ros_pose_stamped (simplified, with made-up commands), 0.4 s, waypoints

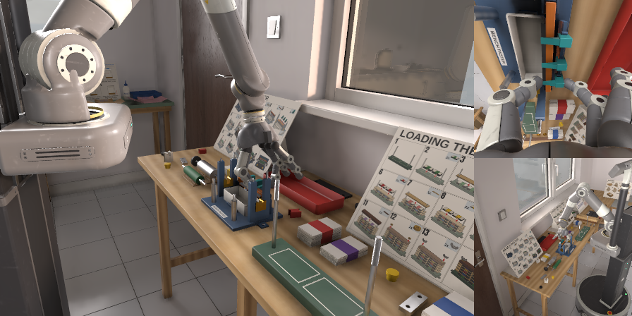R 505 127 87, 11 -16 -98, 95 30 6, 39, tips 0 -32 176, 30 110 168, 0 30 178, -30 110 168. Base. Camera 236 -723 463, 21 92 -32, 98 -22 2
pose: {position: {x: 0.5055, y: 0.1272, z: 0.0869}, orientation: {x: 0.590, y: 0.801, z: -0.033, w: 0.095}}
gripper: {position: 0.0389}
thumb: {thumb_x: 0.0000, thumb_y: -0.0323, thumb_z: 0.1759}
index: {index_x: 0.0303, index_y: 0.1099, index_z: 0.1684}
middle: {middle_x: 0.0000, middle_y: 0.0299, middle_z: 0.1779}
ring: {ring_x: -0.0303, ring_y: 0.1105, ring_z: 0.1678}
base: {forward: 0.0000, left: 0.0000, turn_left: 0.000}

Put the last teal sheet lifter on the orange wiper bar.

pose: {position: {x: 0.5055, y: 0.1273, z: 0.0870}, orientation: {x: 0.590, y: 0.801, z: -0.033, w: 0.095}}
gripper: {position: 0.0431}
thumb: {thumb_x: 0.0000, thumb_y: -0.0350, thumb_z: 0.1761}
index: {index_x: 0.0303, index_y: 0.1091, index_z: 0.1682}
middle: {middle_x: 0.0000, middle_y: 0.0327, middle_z: 0.1781}
ring: {ring_x: -0.0303, ring_y: 0.1104, ring_z: 0.1679}
